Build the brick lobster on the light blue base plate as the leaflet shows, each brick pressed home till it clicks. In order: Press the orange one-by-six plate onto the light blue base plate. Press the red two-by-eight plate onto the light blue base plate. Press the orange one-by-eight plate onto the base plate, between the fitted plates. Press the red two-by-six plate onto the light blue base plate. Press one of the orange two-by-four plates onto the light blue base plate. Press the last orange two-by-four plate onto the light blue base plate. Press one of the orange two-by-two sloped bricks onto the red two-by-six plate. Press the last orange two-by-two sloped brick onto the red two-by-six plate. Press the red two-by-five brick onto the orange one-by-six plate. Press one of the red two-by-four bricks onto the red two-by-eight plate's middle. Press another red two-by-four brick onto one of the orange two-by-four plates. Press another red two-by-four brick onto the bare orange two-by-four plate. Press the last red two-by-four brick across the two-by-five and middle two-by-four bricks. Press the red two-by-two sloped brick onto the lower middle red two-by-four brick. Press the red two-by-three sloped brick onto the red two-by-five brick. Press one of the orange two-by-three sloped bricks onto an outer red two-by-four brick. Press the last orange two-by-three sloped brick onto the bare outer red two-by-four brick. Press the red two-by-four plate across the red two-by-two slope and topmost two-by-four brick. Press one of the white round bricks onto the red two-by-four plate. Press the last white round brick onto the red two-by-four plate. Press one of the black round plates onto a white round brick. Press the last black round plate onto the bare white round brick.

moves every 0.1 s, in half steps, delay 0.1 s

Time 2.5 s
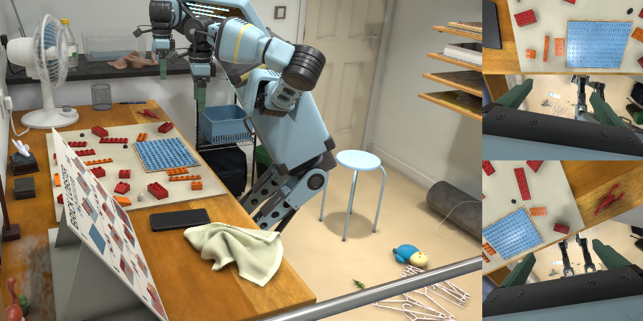C525 R435606652499600499482501598110e442569727 L473609574501600500481500598110e544571550

hold
B500501501
B501504504
B502509509
B503514513
B504518517
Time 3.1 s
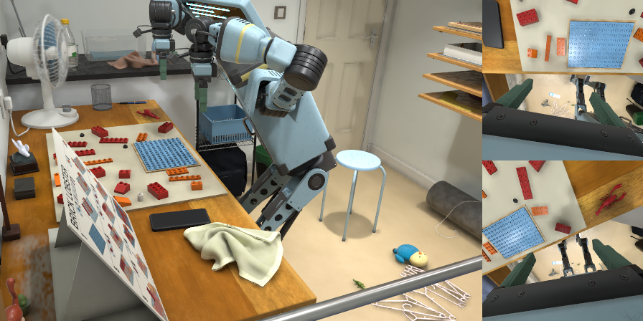C525 R435606649499600499481501598110e442569724 L474609572501600500480501598110e546571548

B504522521
B505525525
B505529528
B506532530
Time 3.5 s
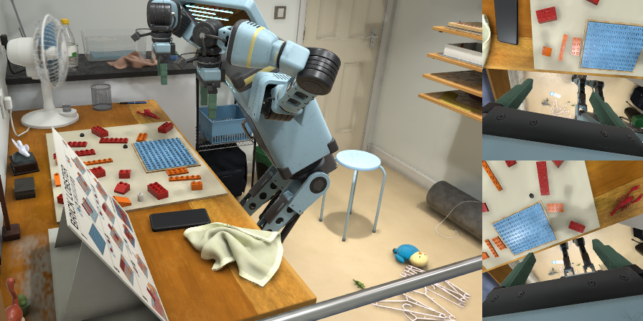C525 R437606634499600499474501597110e440569709 L481609559501600500474500597110e554571539

B506534532
B507535534
B507537536
B507538537
